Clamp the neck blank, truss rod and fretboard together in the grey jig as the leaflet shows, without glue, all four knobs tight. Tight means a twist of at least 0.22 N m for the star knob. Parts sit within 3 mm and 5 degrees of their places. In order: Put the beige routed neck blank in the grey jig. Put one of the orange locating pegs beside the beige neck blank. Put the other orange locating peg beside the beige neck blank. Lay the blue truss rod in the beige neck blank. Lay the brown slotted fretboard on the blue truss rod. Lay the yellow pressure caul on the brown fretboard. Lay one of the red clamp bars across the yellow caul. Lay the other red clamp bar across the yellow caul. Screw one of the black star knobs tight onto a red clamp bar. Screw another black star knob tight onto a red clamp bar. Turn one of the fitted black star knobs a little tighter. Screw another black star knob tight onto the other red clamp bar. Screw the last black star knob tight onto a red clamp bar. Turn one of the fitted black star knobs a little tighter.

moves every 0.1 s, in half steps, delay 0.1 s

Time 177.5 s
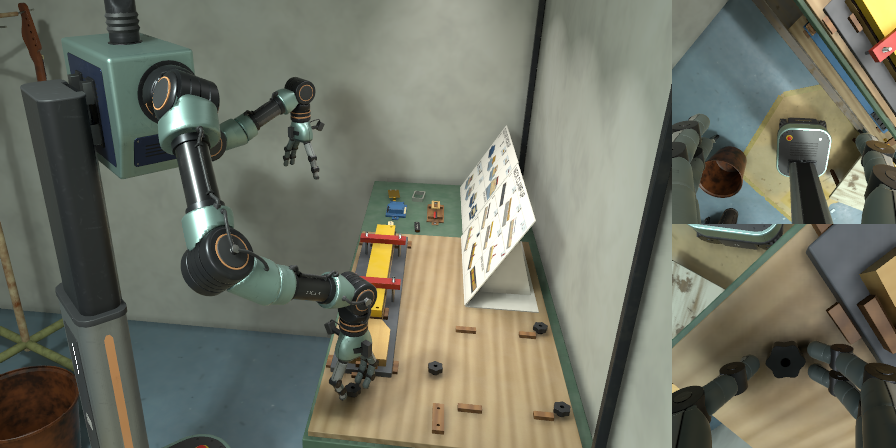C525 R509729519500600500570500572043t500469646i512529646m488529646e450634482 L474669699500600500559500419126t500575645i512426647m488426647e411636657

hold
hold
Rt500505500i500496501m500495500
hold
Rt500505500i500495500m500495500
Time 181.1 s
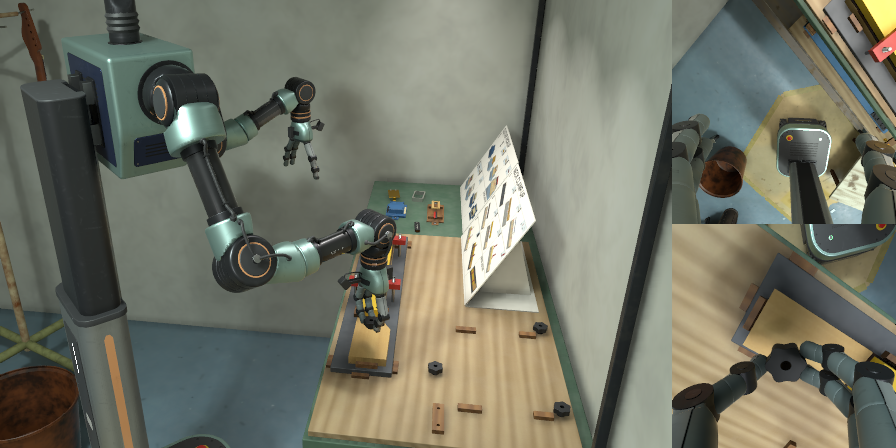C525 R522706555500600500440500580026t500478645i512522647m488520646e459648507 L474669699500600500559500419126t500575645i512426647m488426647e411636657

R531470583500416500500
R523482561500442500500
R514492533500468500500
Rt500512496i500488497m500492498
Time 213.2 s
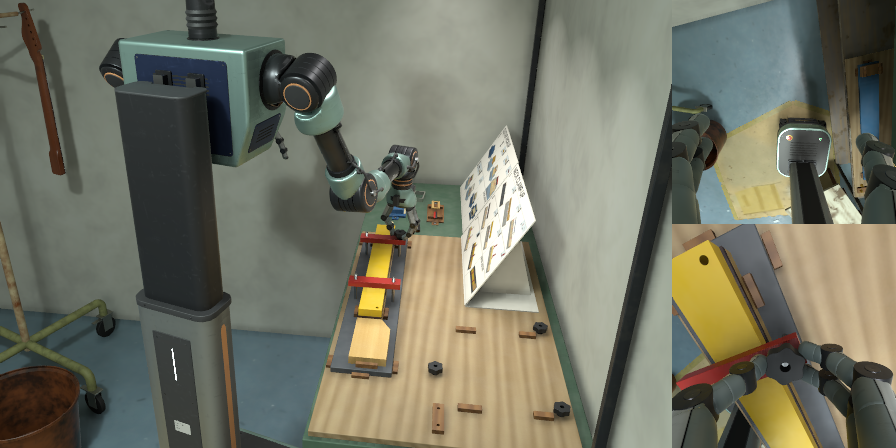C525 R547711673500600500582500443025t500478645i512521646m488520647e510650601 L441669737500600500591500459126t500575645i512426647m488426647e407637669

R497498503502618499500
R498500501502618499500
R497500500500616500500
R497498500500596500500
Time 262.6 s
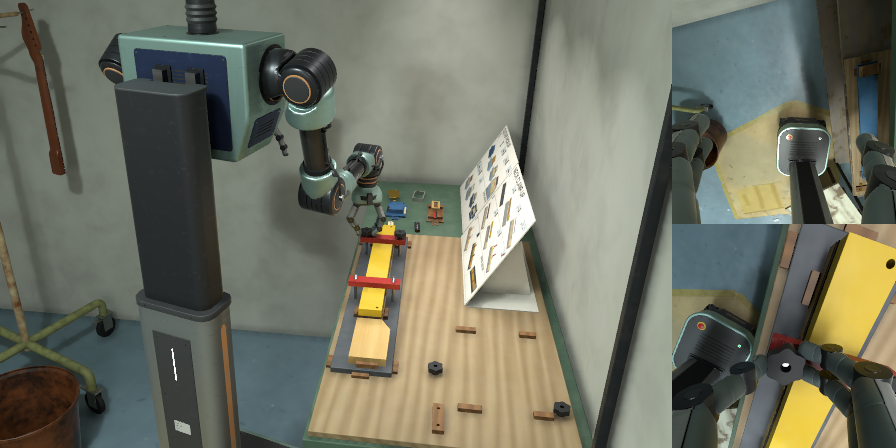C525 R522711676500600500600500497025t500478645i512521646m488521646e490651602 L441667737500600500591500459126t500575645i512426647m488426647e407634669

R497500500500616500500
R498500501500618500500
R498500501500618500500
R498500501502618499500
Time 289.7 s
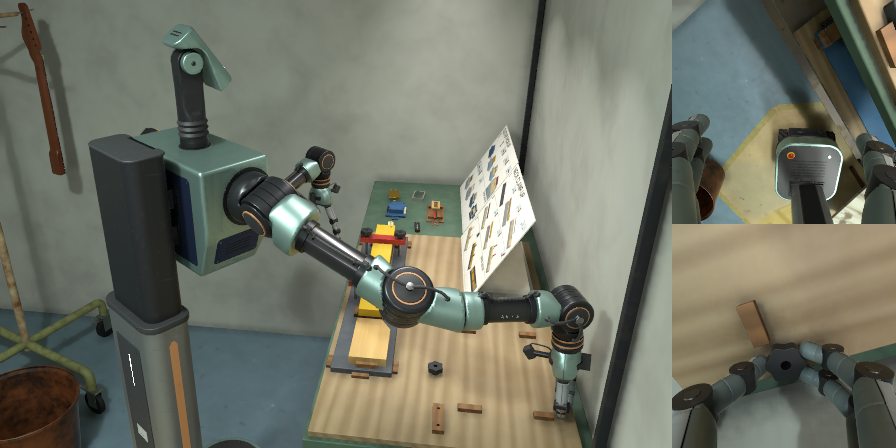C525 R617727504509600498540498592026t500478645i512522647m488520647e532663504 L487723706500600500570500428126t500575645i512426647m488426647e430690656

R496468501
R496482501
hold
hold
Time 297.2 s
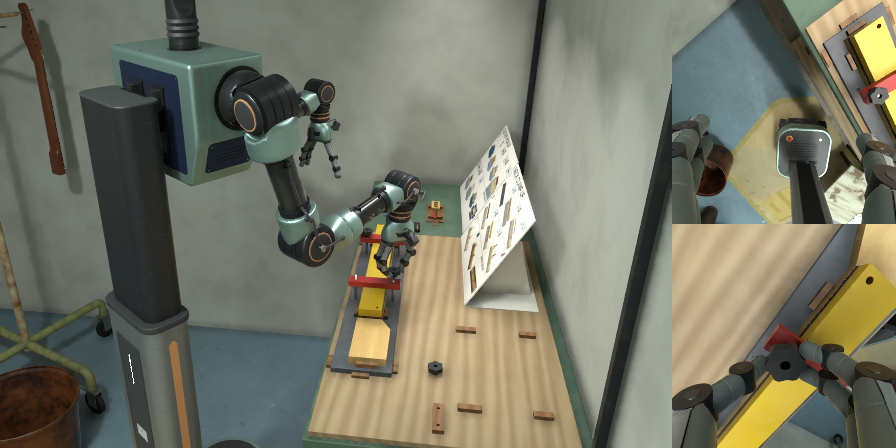C525 R537707609495600501414497449026t500478645i512521646m488520647e483659554 L487671706500600500570500428126t500575645i512426647m488426647e430639656

R497510500
R497508500
R497504500
hold
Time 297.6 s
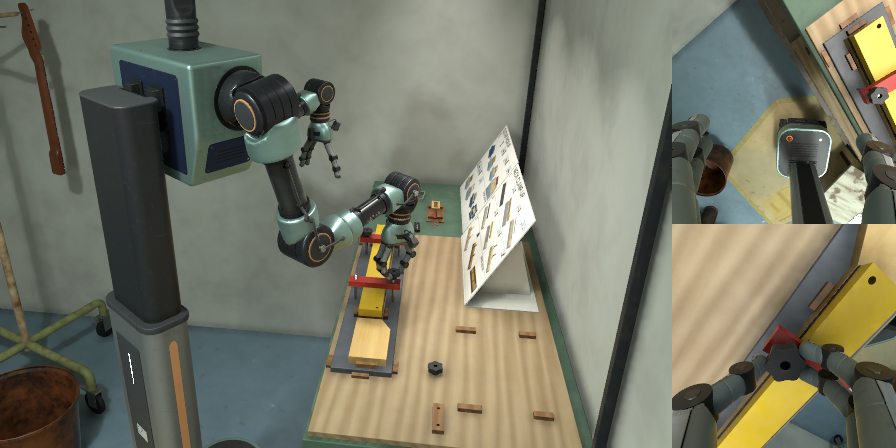C525 R537708609495600501414497449026t500478645i512521646m488520647e483659553 L487671706500600500570500428126t500575645i512426647m488426647e430639656

hold
R497506500
R497510500
R497508500
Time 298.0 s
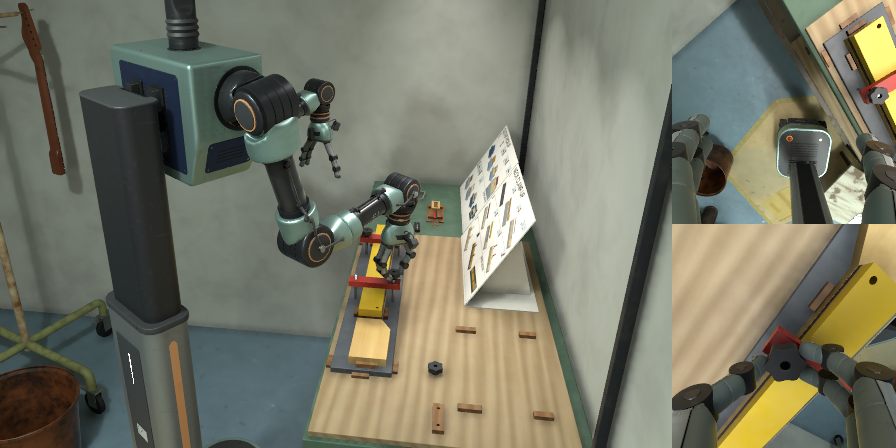C525 R537709609495600502414497449026t500478645i512521646m488520647e483659553 L487671706500600500570500428126t500575645i512426647m488426647e430639656

R497504500
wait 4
R497502500
hold
hold
R499502498500546500500t500520493i500483494m500486496
R499502498500594500500t500521492i500482493m500485495
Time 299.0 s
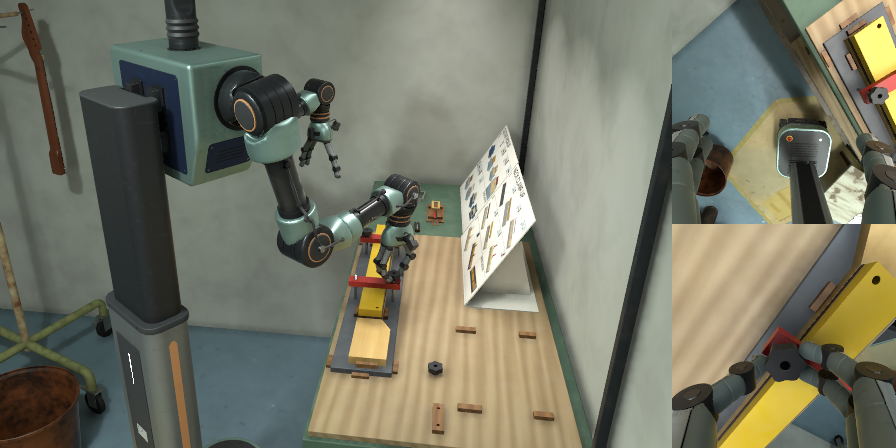C525 R537709609495600502414497449026t500477645i512521646m488519646e483659553 L487671706500600500570500428126t500575645i512426647m488426647e430639656

R497502497500616500500
R497502497500616500500
R497502497500618500500
R495502497499618498500
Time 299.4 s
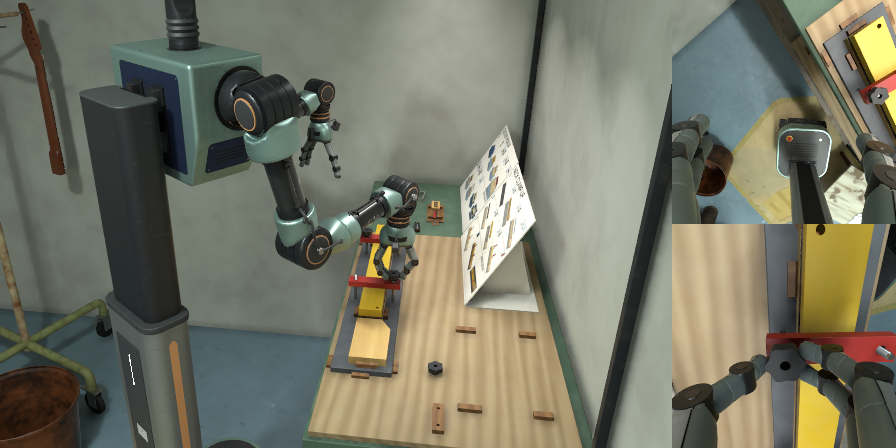C525 R538710609498600505405497531025t500478645i512521646m488519647e481659551 L487671706500600500570500428126t500575645i512426647m488426647e430639656

R495502497499618498500
R495504497500616500500
R493502498500616500500
R493502498500618500500
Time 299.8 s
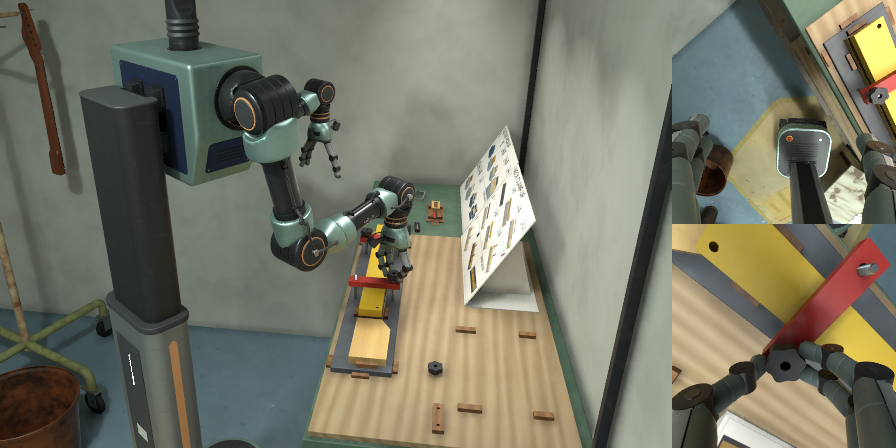C525 R538710608503600504460497592025t500478645i512521646m488519647e479660551 L487671706500600500570500428126t500575645i512426647m488426647e430639656

R493502498500618500500
R492502499500616500500
R493502501500614500500
R493502501500616500500
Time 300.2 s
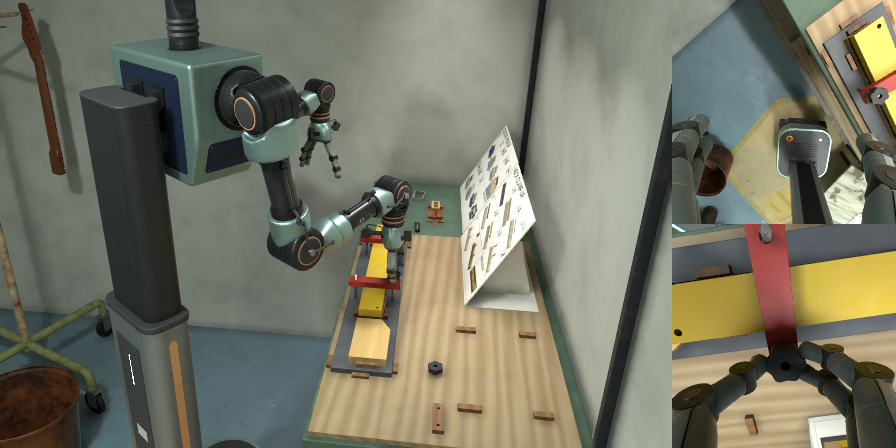C525 R537710608505600501544497590025t500478645i512521646m488520647e477660553 L488671706500600500570500428126t500575645i512426647m488426647e430639656

R493502501502616499500
R494502502502618499500
R494502502500616500500
R494502502500618500500
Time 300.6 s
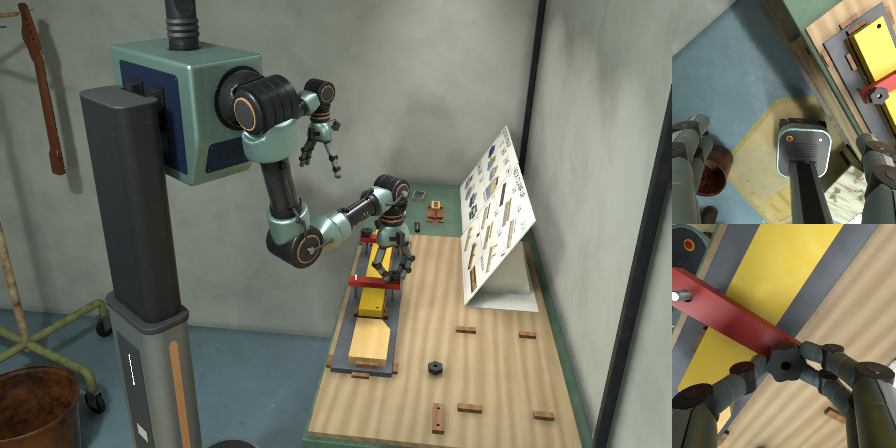C525 R537710608505600497592496538025t500478645i512521646m488520647e477659555 L487671706500600500570500428126t500575645i512426647m488426647e430639656

R495502504500618500500
R495502504502616499500
R497502503502616499500
R497502503500618500500
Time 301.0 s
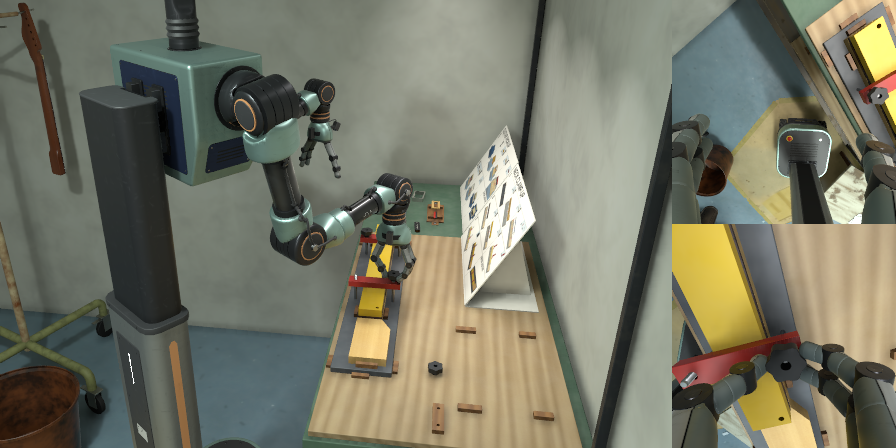C525 R537710608501600495584496446025t500478645i512522646m488519647e480659556 L487671706500600500570500428126t500575645i512426647m488426647e430639656

R498502504500616500500
R500502503502618499500
R498502501502616499500
R498502501499618498500
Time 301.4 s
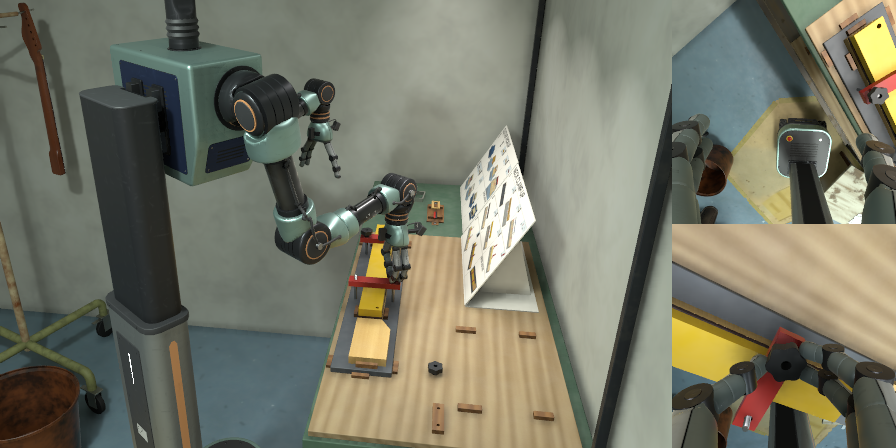C525 R537710609497600496515497401025t500478645i512522646m488519647e482658556 L487671706500600500570500428126t500575645i512426647m488426647e430639656

R500502500499614498500
R500502500500582500500
R497502500500540500500
R497502500
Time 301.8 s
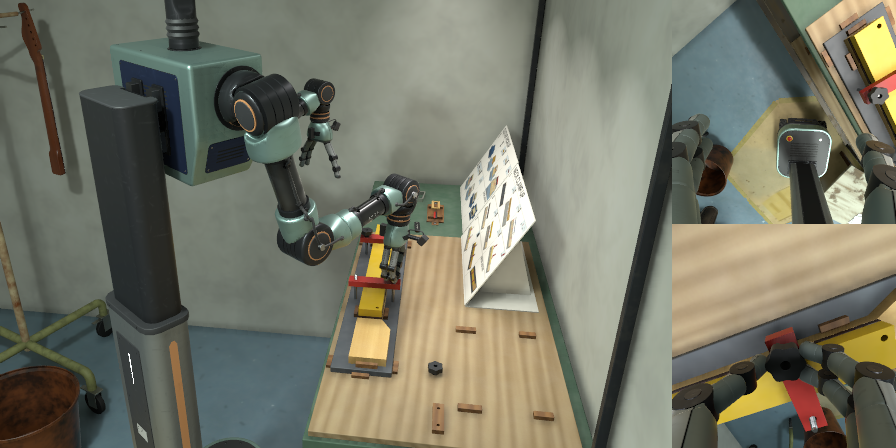C525 R537710609495600499449497414025t500478645i512522646m488519647e483658555 L487671706500600500570500428126t500575645i512426647m488426647e430639656

hold
Rt500518493i500483494m500487495
R497502500500498500500t500508498i500492498m500494499
Rt500499500i500501500m500501500
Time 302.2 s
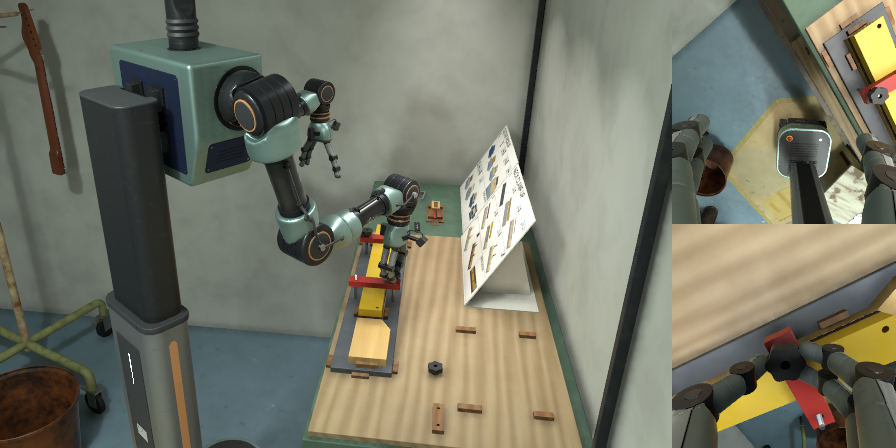C525 R537710609495600499448496415025t500478645i512522646m488519646e483658555 L487671706500600500570500428126t500575645i512426647m488426647e430639656

R497502500500494500500t500498500i500502500m500502500
R499502498500490500500t500498500i500503500m500503500
R499502498502460499500t500497500i500504500m500504500
R497502500504418499500t500495500i500505500m500508500
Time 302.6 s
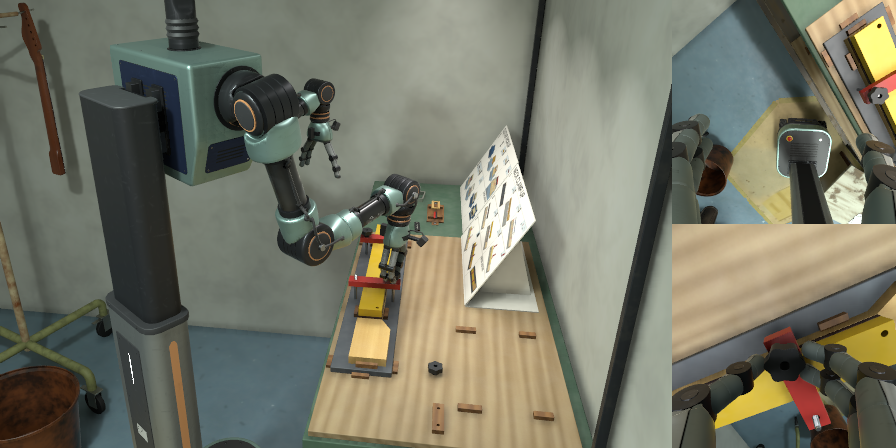C525 R537710609495600499460497409032t500474646i512525646m488523647e483658554 L487671706500600500570500428126t500575645i512426647m488426647e430639656

R496500501506390498500t500495500i500503500m500506500
R496500501506384498500t500498500i500502500
R497500500503384497500
R497500500503384497500
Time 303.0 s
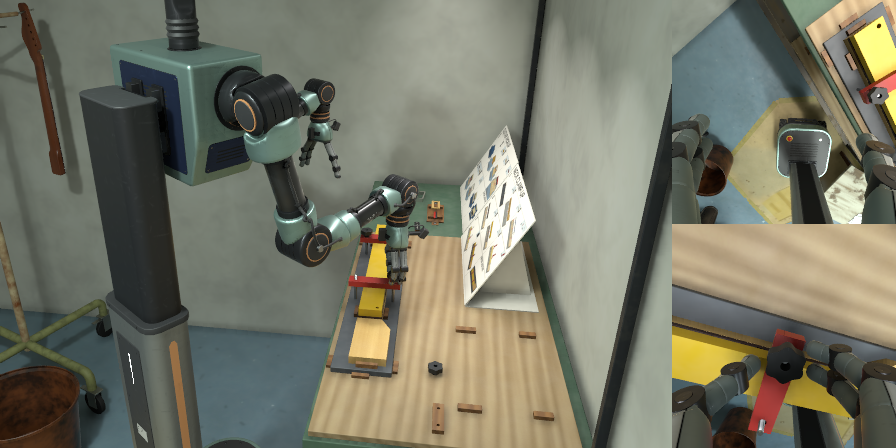C525 R537710609497600499529500404041t500470646i512528646m488528647e482659554 L487671706500600500570500428126t500575645i512426647m488426647e430639656

R497502500503386497500
R497502500503384497500
R497502500502386499500
R497500500500386497500
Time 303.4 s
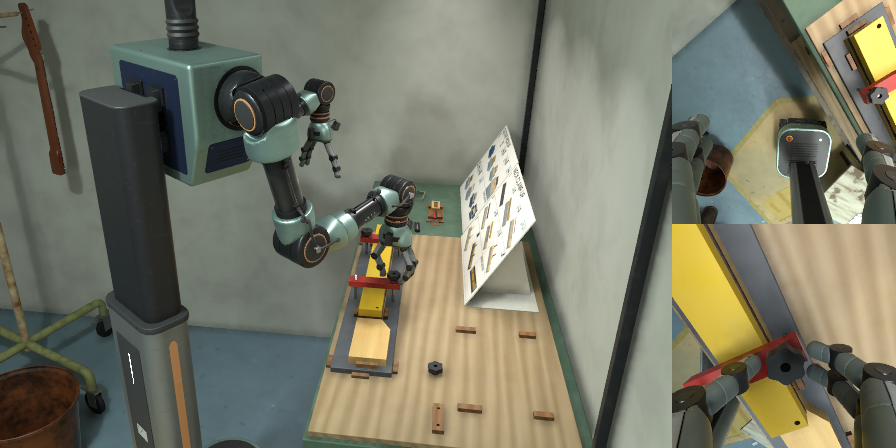C525 R537710608499600500595501468041t500471646i512528646m488528647e480659554 L487671706500600500570500428126t500575645i512426647m488426647e430639656

R497500500500384497500
R497500500500382500500
R497500500500386500500
R499500498500386500500
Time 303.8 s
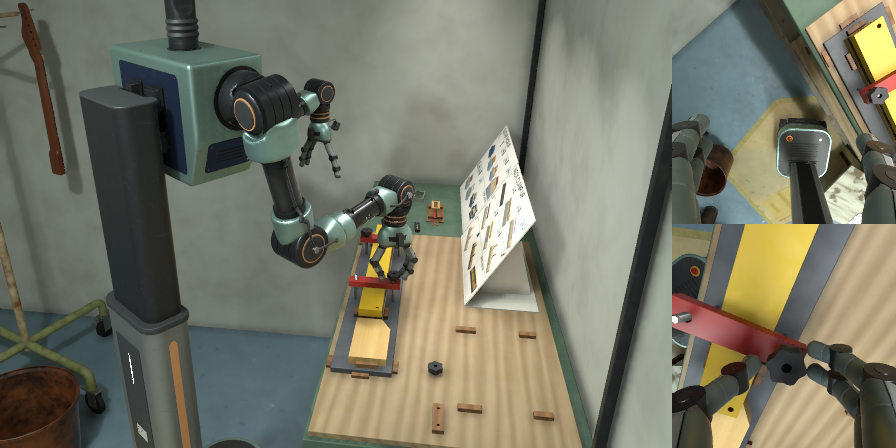C525 R537710608500600500587500550041t500471646i512528646m488528647e480659554 L487671706500600500570500428126t500575645i512426647m488426647e430639656

R499502498500386500500
R499502498500386500500
R499502498500384500500
R498500501500384500500
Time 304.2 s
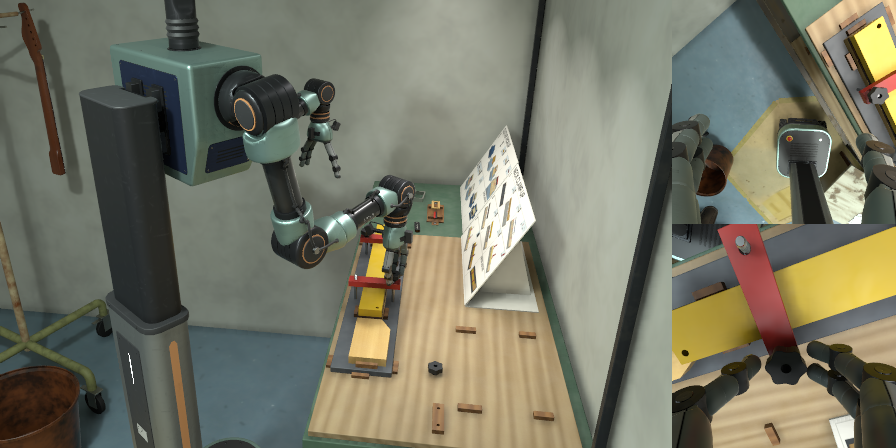C525 R537710608500600500521500598041t500471646i512528646m488528647e480659553 L487671706500600500570500428126t500575645i512426647m488426647e430639656

R498500501498386501500
R498500501497386500500
R498502501500386500500
R498502501500386500500
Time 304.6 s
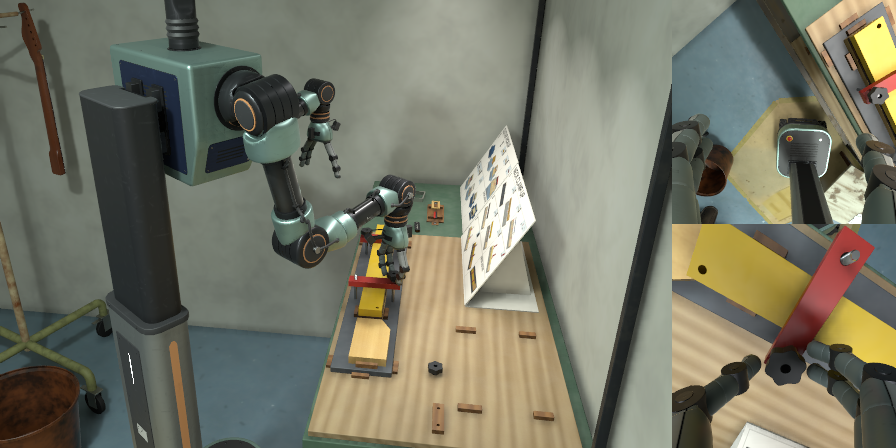C525 R537710608500600499451501587041t500471646i512528646m488528647e480659554 L487671706500600500570500428126t500575645i512426647m488426647e430639656

R498500501500382500500
R498500501500384500500
R498500501500384500500
R498502501500384500500
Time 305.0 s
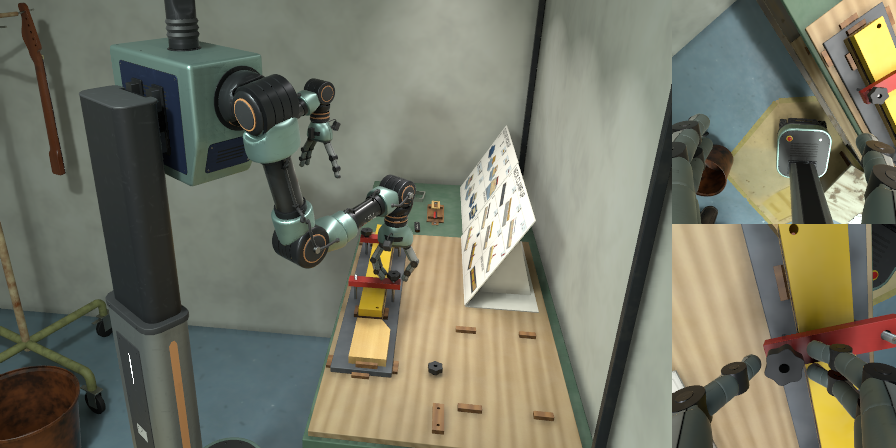C525 R537710608500600500401500511041t500471646i512528646m488528647e480659554 L487671706500600500570500428126t500575645i512426647m488426647e430639656

R497500503500384500500
R497500503500406500500
R497500500500448500500
R497502500
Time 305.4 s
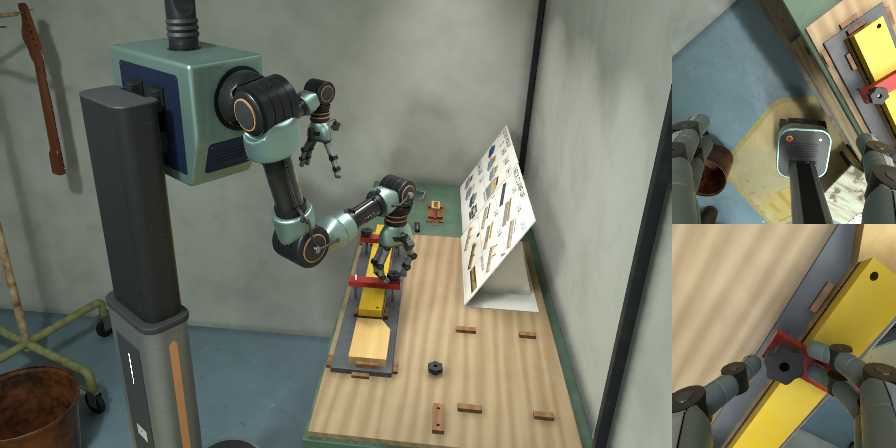C525 R537710608500600500414500449041t500471646i512528646m488528647e480659554 L487671706500600500570500428126t500575645i512426647m488426647e430639656

hold
hold
Rt500505500i500496500m500494500
hold
Rt500505500i500496500
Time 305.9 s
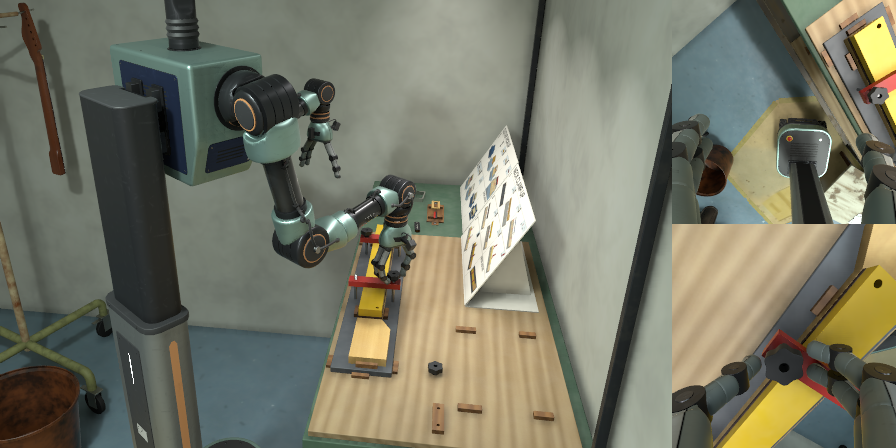C525 R537710608500600500414500449036t500473646i512527646m488526647e480659554 L487671706500600500570500428126t500575645i512426647m488426647e430639656

Rt500505500i500496500m500494500
Rt500500499i500496500m500494500
Rt500499500i500496501m500498500
Ri500496500m500500499
Rt500504499i500499499m500496498
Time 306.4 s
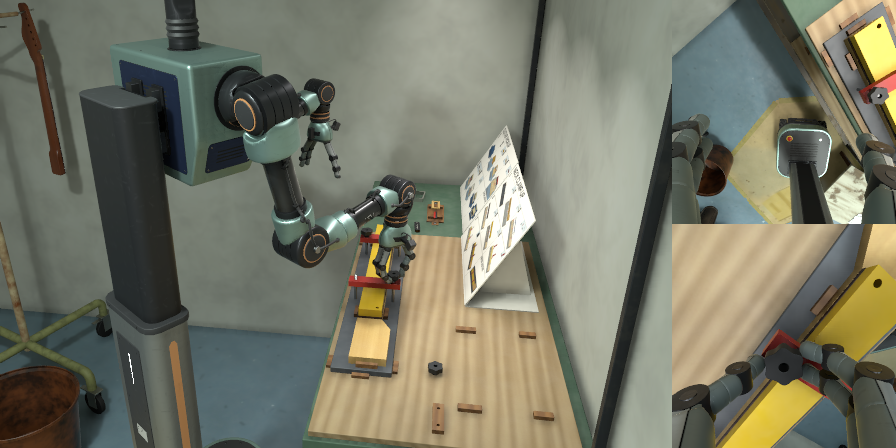C525 R537710608500600500414500449030t500474646i512521647m488521647e480659554 L487671706500600500570500428126t500575645i512426647m488426647e430639656

Rt500512496i500494497m500490497
Rt500514495i500492497m500489497
R498500501499520498500t500514495i500490497m500488496
R497500500499566498500t500515495i500490497m500487496
R497500500502602499500
R499500498502614499500i500490497
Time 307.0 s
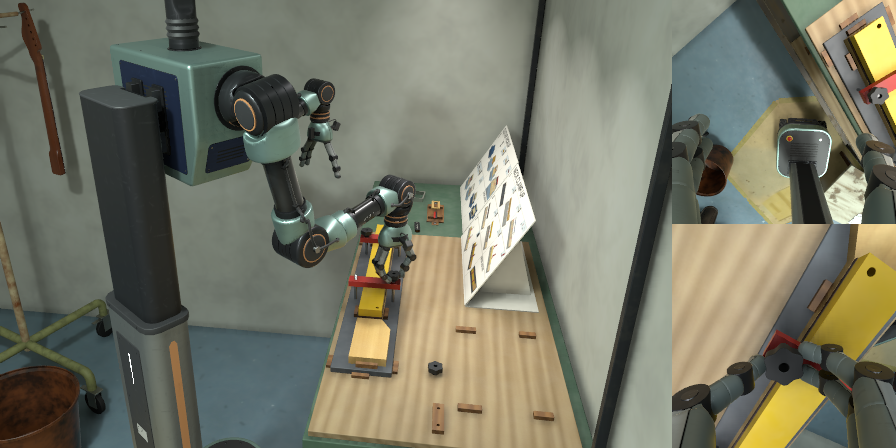C525 R537710609500600499405500468027t500476645i512521646m488520646e480659554 L487671706500600500570500428126t500575645i512426647m488426647e430639656

R496500498500616500500t500516495i500489497m500487496
R496500498500618500500t500517494
R496500498500618500500t500519493i500487496m500484495
R496500498500616500500t500521492i500486495m500483494
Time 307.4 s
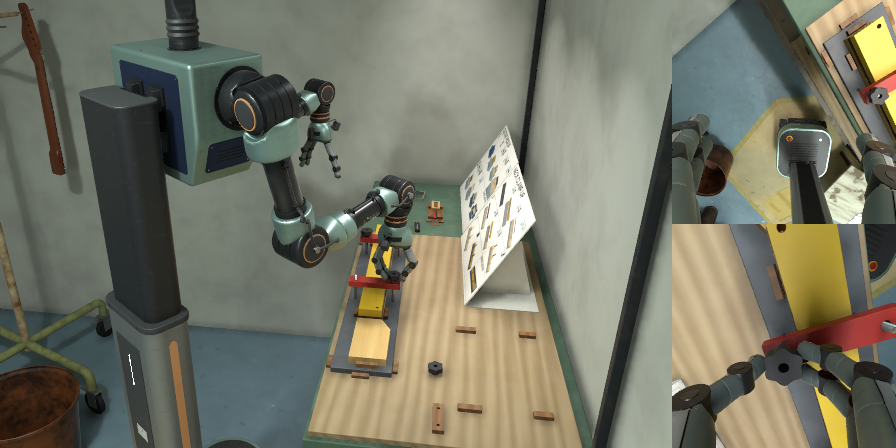C525 R537710608500600500413500549026t500476645i512520646m488519646e480659554 L487672706500600500570500428126t500575645i512426647m488426647e430639656

R494500499500618500500
R494500499499616498500
R494500499499618498500
R493500501500616500500
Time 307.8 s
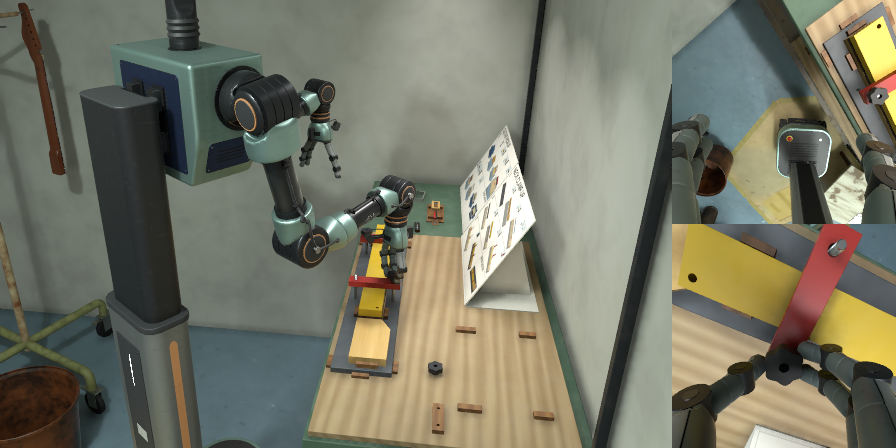C525 R537710608500600499490501600026t500477645i512520646m488520646e480659554 L488671706500600500570500428126t500575645i512426647m488426647e430639656

R493500501500616500500
R493500501500618500500
R494500502502614499500
R494500502502616499500
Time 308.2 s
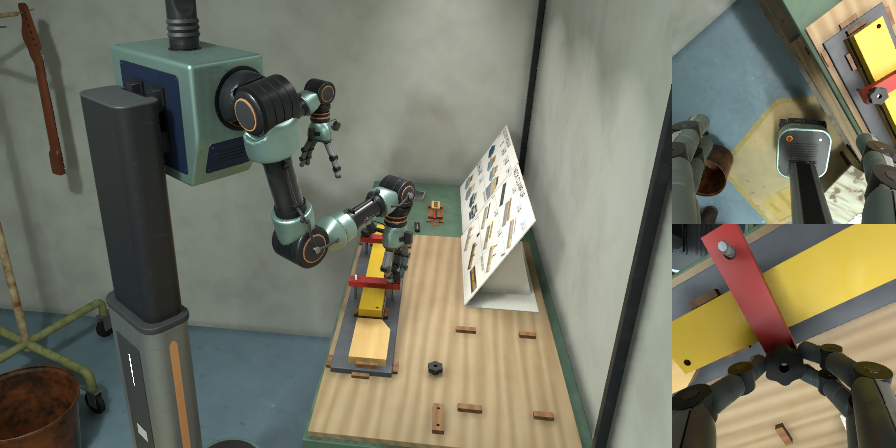C525 R537710608500600499568500574026t500477645i512520646m488520646e480659554 L488671706500600500570500428126t500575645i512426647m488426647e430639656

R494500502500618500500
R495500504500618500500
R495500504502616499500
R495500504502616499500
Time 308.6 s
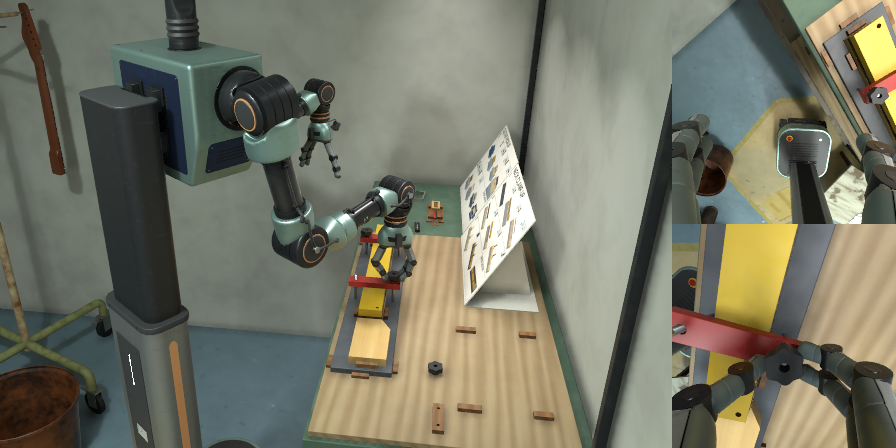C525 R537710608501600499600499498026t500477645i512520646m488520646e480659554 L487671706500600500570500428126t500575645i512426647m488426647e430639656

R495500504503618500500
R498500504503618500500
R498500504500618500500
R498500504500618500500
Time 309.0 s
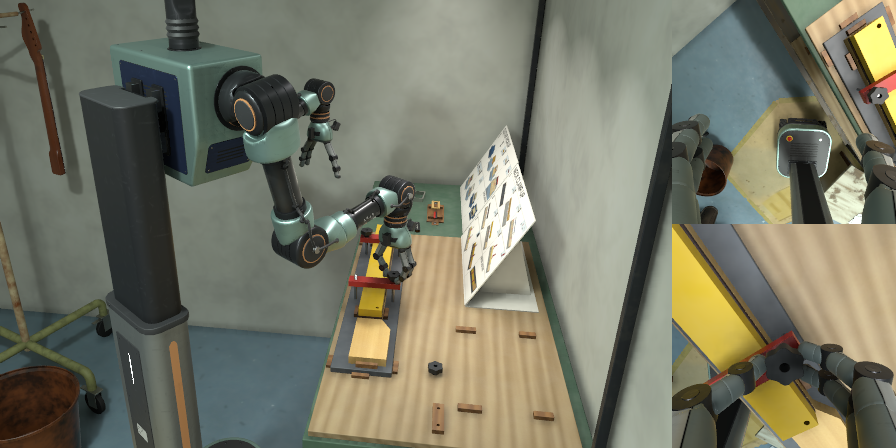C525 R537710608500600500572500431026t500477645i512520646m488520646e480659554 L487671706500600500570500428126t500575645i512426647m488426647e430639656

R498500504502618499500
R498500501502618499500
R498500501502618499500
R498500501500608500500
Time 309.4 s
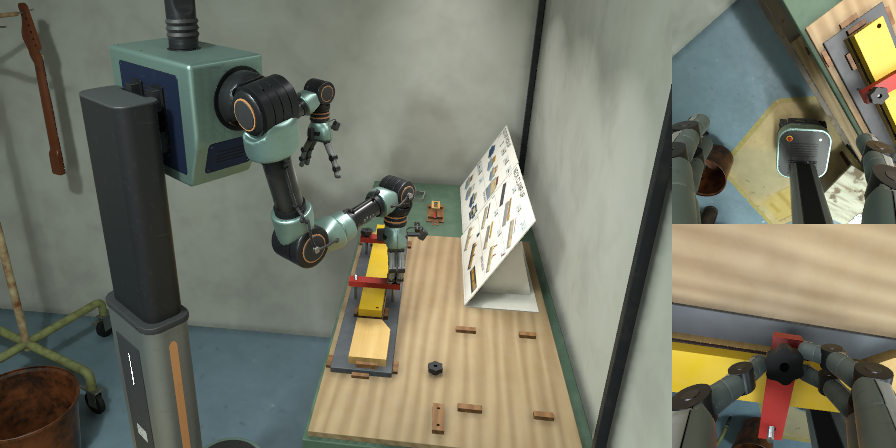C525 R537710608500600500495500400026t500477645i512521646m488520646e480659554 L487671706500600500570500428126t500575645i512426647m488426647e430639656

R498500501500564500500
R498500501500524500500
hold
hold
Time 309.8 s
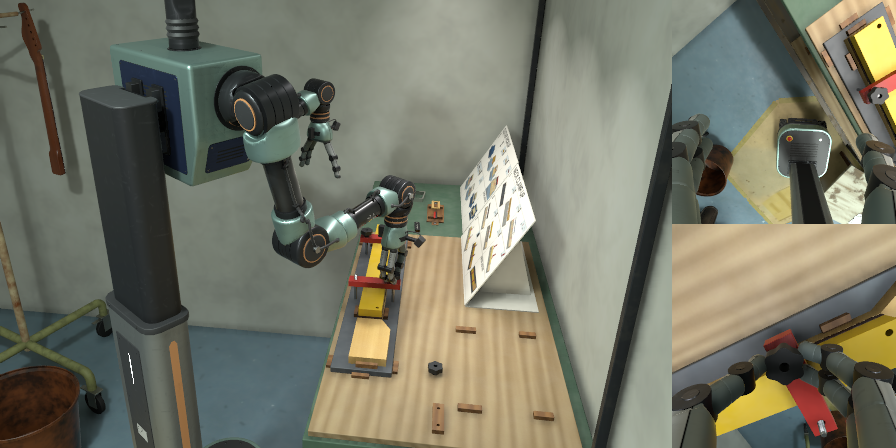C525 R537710609500600500447500415026t500477645i512521646m488520646e480659554 L487671706500600500570500428126t500575645i512426647m488426647e430639656

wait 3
R500498503
hold
Ri500484494
hold
Rt500519493i500485495m500484495
Rt500509497i500493498m500492498
Rt500499500i500501500m500499500
R498498501500496497500t500498500i500501500m500501500
R498498501500490500500t500497500i500502500m500502500
R498500501500462500500t500497500i500503500m500503499
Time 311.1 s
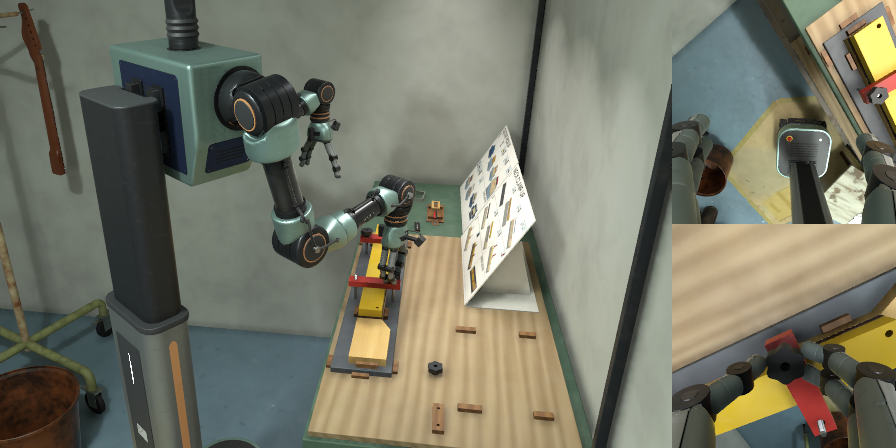C525 R537710609500600500450500413031t500475645i512523647m488522647e480659554 L487671706500600500570500428126t500575645i512426647m488426647e430639656

R498500501500422500500t500496500i500505500m500507499
R496502501500394500500m500507499
R496502501500386500500m500504500
R494502499500384500500
